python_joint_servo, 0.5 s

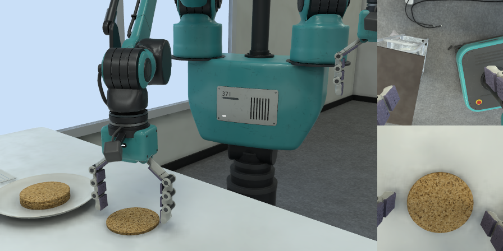R joints -12 69 138 0 90 11, 665 -48 16, 0 0 -100, 0 -100 0, 116. L joints 23 15 147 0 90 -23, 373 324 199, 0 0 -100, 0 -100 0, 116. Torso joints 97. Camera 1246 304 363, -89 -37 -27, -39 92 0
right.servo_j([-0.202, 1.196, 2.416, 0.000, 1.570, 0.201])
right.gripper.move(0.116)
left.servo_j([0.405, 0.261, 2.563, 0.000, 1.569, -0.405])
left.gripper.move(0.116)
torso.move(0.097)

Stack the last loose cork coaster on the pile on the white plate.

right.servo_j([-0.203, 1.213, 2.425, -0.001, 1.571, 0.201])
right.gripper.move(0.081)
